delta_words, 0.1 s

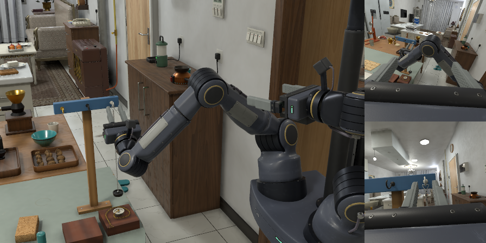R -221 447 1318, -34 -47 82, 92 0 38, 28. L 204 282 945, -61 7 79, 79 -6 61, 110. Camera 832, 0 35 94, 100 0 0

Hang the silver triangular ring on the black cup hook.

R left 3 away 6 cw 1 L right 0 tipaway 0
